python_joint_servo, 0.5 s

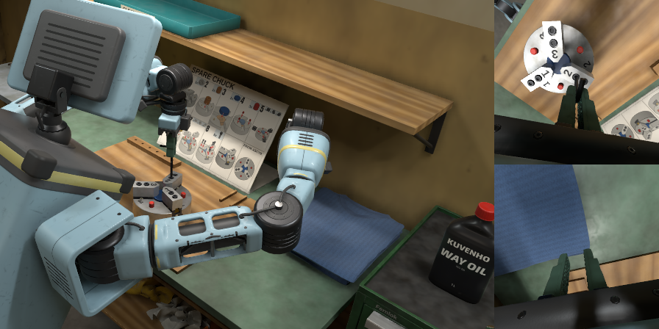R joints 131 42 -83 73 -87 106 -58, 600 -321 162, 0 -1 -100, -100 -1 0, 22. L joints 133 12 -77 89 102 -106 -157, 476 8 191, 0 0 -100, 84 54 0, 6. Torso joints 354. Base. Camera -377 -901 893, 69 52 -50, 65 -75 11
right.servo_j([2.287, 0.735, -1.446, 1.283, -1.514, 1.847, -1.012])
right.gripper.move(0.022)
left.servo_j([2.317, 0.210, -1.338, 1.553, 1.780, -1.846, -2.743])
left.gripper.move(0.006)
torso.move(0.354)
base.move(0.000, 0.000, 0.000)

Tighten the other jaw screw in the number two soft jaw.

left.servo_j([2.373, 0.213, -1.405, 1.555, 1.833, -1.789, -1.658])
left.gripper.move(0.000)
